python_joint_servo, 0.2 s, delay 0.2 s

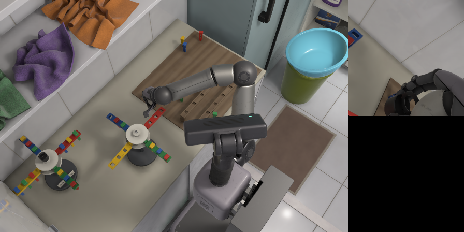R joints 159 34 35 119 97 56 -98, 476 -116 1025, 0 0 -100, 97 -25 0, 23, tips 12 21 104, 21 56 105, 5 57 105, -9 36 47. Torso joints 701. Base. Camera -102 362 2282, 32 -35 -88, -78 -63 -4
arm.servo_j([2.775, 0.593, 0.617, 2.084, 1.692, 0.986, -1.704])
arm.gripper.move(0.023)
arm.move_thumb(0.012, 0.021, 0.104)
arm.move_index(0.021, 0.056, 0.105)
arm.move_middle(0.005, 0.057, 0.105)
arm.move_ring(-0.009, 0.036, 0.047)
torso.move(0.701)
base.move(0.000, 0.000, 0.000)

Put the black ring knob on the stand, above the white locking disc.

arm.servo_j([2.777, 0.599, 0.614, 2.085, 1.690, 0.985, -1.708])
arm.gripper.move(0.008)
arm.move_thumb(0.015, 0.040, 0.099)
arm.move_index(0.019, 0.047, 0.102)
arm.move_middle(0.004, 0.046, 0.101)
base.move(0.000, 0.035, 0.000)
